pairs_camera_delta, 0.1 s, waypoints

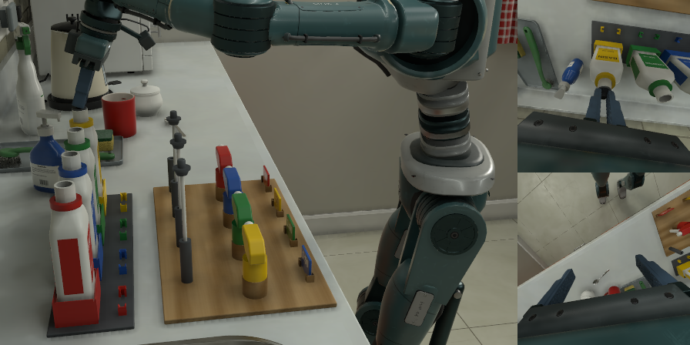R 7 -365 1535, 0 92 38, -14 38 -92, 110. L -316 -130 1226, -32 88 34, 6 37 -92, 11. Base. Camera 569, 0 -92 -38

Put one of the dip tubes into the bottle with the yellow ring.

L: position x=+0 y=-1 z=+0 grip=+17 | base forward=+0 left=+0 turn_left=+0.0
